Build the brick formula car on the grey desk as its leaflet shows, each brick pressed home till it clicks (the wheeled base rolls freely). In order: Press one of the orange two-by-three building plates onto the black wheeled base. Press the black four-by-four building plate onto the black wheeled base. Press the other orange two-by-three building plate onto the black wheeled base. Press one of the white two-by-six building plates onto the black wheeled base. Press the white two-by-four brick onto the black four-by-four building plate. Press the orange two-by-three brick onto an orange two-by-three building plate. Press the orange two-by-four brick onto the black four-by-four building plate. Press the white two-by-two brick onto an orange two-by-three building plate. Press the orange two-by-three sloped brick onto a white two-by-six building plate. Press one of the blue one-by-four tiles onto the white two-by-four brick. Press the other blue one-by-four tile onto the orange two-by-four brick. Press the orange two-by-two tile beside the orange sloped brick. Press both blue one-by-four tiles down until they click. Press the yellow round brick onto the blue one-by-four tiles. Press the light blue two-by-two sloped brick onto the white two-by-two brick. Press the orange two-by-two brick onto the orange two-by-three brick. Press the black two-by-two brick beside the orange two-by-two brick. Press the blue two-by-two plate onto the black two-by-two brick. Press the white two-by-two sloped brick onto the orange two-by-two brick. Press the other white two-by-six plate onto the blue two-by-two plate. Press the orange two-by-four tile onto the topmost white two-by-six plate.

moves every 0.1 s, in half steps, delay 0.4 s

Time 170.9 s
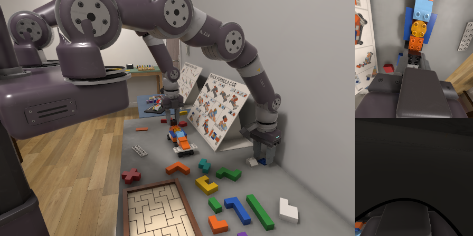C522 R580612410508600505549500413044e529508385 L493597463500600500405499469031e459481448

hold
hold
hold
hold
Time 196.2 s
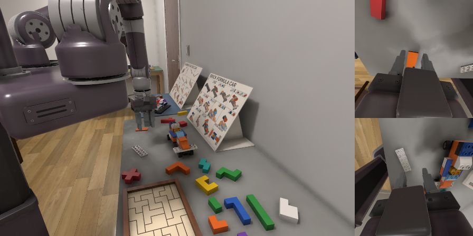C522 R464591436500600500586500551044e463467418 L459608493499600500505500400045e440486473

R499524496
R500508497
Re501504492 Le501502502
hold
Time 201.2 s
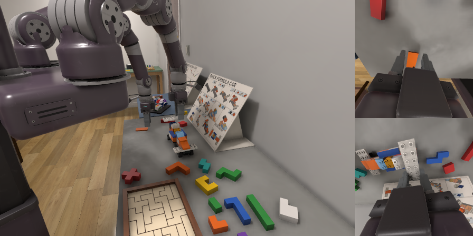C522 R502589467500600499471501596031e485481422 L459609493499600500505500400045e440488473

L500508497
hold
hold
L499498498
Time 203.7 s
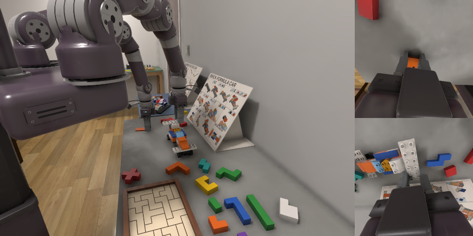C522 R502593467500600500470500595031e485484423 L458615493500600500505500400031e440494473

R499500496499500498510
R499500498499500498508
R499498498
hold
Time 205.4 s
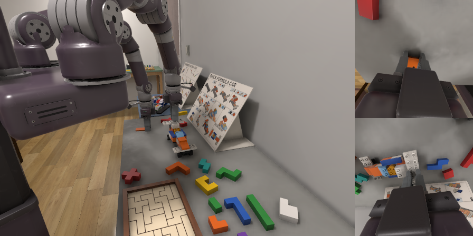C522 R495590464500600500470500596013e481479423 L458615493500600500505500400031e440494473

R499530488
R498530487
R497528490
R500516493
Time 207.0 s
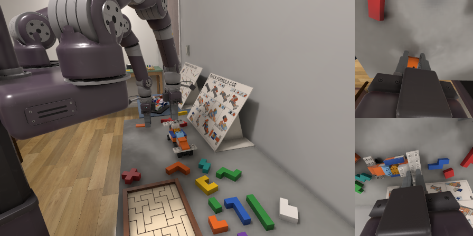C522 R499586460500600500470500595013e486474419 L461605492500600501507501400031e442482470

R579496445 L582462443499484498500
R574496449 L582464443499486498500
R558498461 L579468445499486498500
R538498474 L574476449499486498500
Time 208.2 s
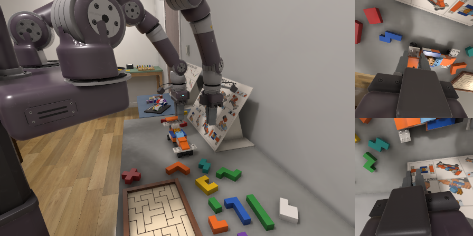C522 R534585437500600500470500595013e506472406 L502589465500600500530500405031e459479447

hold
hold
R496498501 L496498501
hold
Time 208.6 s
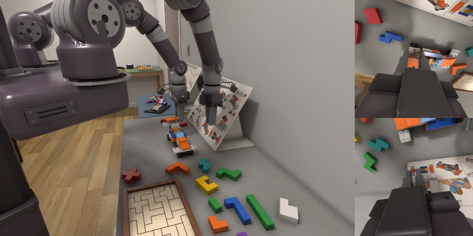C522 R534585437500600500470500596013e506472406 L502589465500600500530500405031e459479447

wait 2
L500504500
L500510500500502500500
L500508500
L500504500
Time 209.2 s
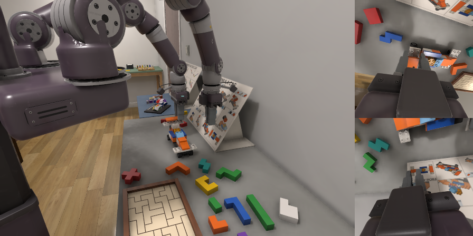C522 R534585438500600500470500596013e506472406 L501589465500600500530500405031e459479447

R497498500
hold
hold
hold
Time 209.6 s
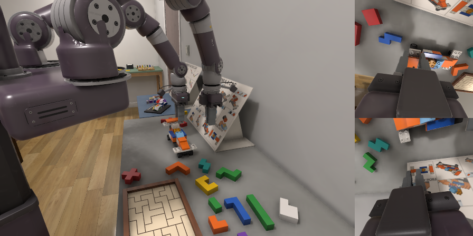C522 R534585438500600500470500595013e506472406 L502591466500600500529500404031e460481447

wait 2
L498498497
hold
L499500498
L499500498
L499500498
L497500500
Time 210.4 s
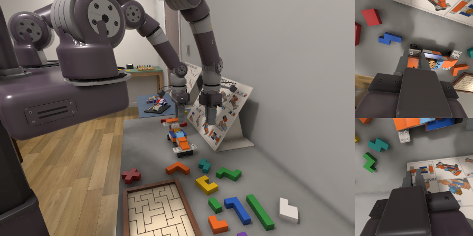C522 R534585438500600500470500595013e506472406 L502591465500600500529500404031e460481447

L497502500
L499502498
L499504498
L496506498
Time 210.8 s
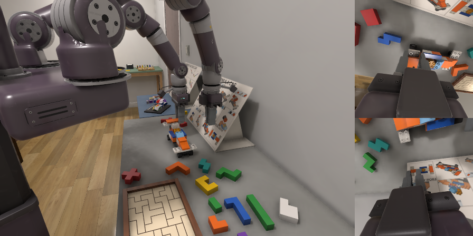C522 R534585438500600500470500595013e506472406 L502592465500600500529500404031e460482447

hold
L496508501
hold
hold
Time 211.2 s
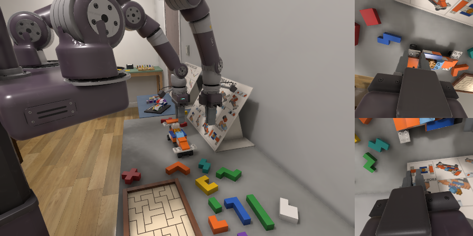C522 R534585438500600500470500595013e506472406 L502592465500600500530500404031e460482447

hold
hold
L498502497
L499500498500502500510
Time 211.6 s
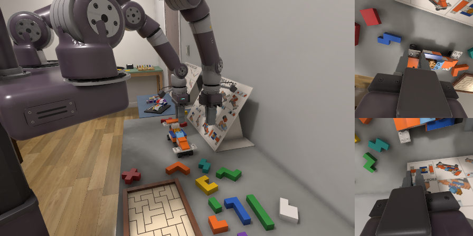C522 R534585438500600500470500595013e506472406 L502592465499600500530500404031e460483447

L497498500500502500508
L497498500500500497500
hold
hold
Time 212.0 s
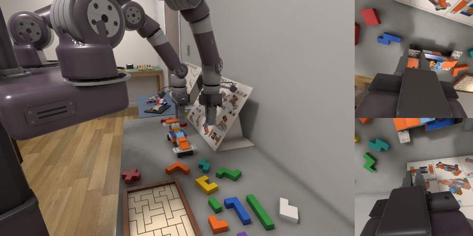C522 R534585438500600500470500595013e506472406 L502592465499600500529500404039e460483447

hold
L497494500
L494490499
L486486495
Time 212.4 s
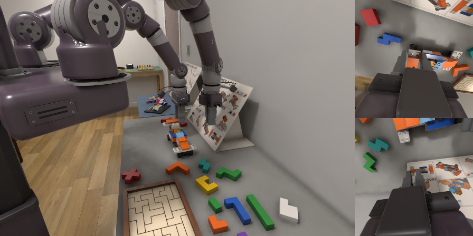C522 R534585438500600500470500595013e506472406 L502592465500600500529500404039e460482447

L476486491500500500474
L469490489
L466496488
L474502492
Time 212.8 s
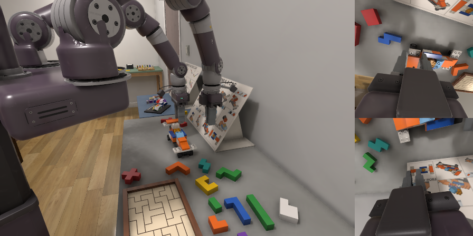C522 R534585438500600500470500595013e506472406 L501591465500600500529500404039e460481447

L485508496
L492512496
L495516496
L493524498
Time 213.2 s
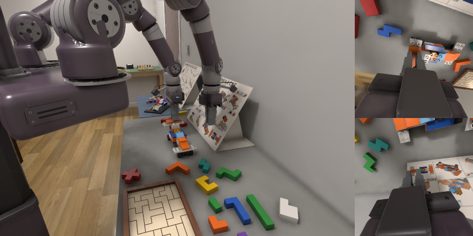C522 R534585438500600500470500595013e506472406 L495590463500600500529500404013e458475447

L490532497
L490534497
L490526497
L494514499
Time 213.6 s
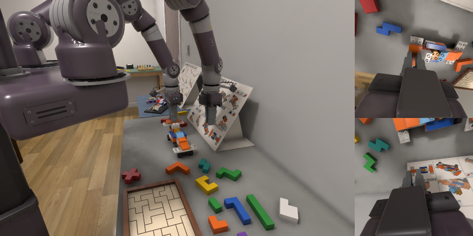C522 R533584437500600500470500595013e506472406 L494591462501600500529500404013e458476447

L497502500
L497500500
L499500498
hold
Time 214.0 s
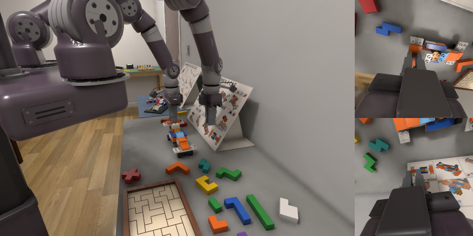C522 R534585438500600500470500595013e506472406 L494592462501600500529500404013e458477447

hold
hold
hold
L497486500
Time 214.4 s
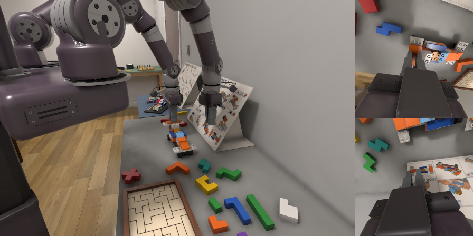C522 R534585438500600500470500595013e506472406 L494592463500600500529500404013e458476447

R497498500500500500540 L492468496
R497498500500500500540 L473452488
R499498498500500500540 L451446479500500500540
R499498498500500500540 L441446475500500500540
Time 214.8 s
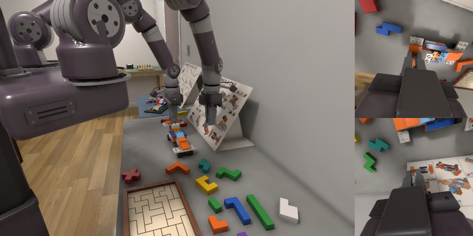C522 R534585438500600500470500595013e506472406 L494591462500600500529500404013e458476447

R497498500500500500524 L439452473500500503540
R497498500 L451464479500500503540
L466476485498500501540
L481488492498500501540
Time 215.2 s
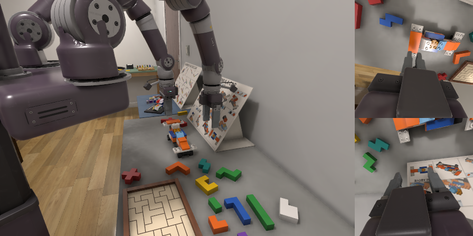C522 R534585438500600499470500595093e506472406 L486580459501600500529500404013e452462444

L493496498500500500540
L499500498500500500540
L499498498500500500540
L499498498500500500511
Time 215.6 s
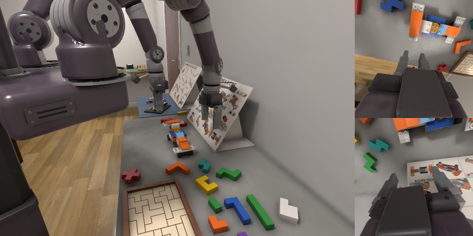C522 R534585438500600499470500595094e506472406 L478574455500600500529500404053e448455443

hold
hold
hold
hold
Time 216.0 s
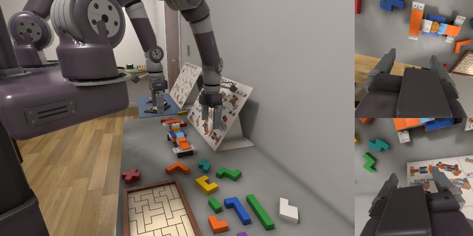C522 R534585438500600499470500595094e506472406 L478574455500600500529500404093e448455442

hold
hold
hold
hold
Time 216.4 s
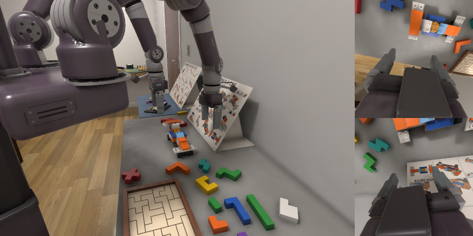C522 R534585438500600499470500595094e506472406 L478574455500600500529500404093e448455442

hold
hold
hold
hold
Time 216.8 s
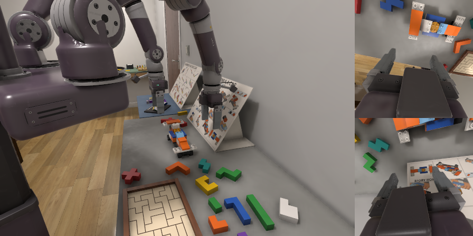C522 R534585438500600499470500595094e506472406 L478574455500600500529500404093e448455442

done
